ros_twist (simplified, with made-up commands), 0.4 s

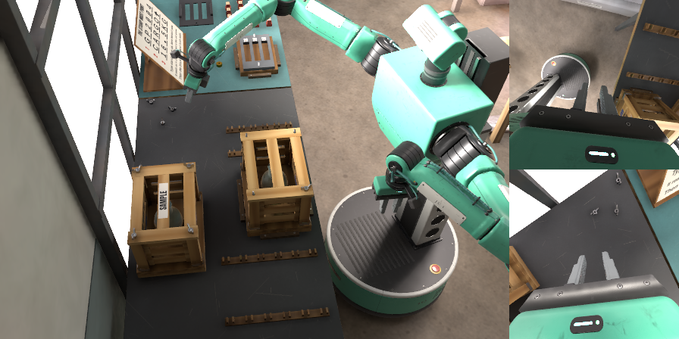R 720 -426 196, 25 -18 -95, -58 -81 0, 32. L 353 298 271, 1 0 -100, 96 -26 1, 24. Base. Camera 980 955 1472, -21 -60 -77, -93 36 -2

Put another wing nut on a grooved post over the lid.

right_twist: {linear: {x: 0.085, y: -0.221, z: -0.048}, angular: {x: -0.09, y: -0.11, z: -0.09}}
right_gripper: {position: 0.032}
left_twist: {linear: {x: 0.000, y: 0.000, z: 0.000}, angular: {x: 0.00, y: 0.00, z: 0.00}}
left_gripper: {position: 0.024}
cmd_vel: {linear: {x: 0.000, y: 0.000}, angular: {z: 0.000}}
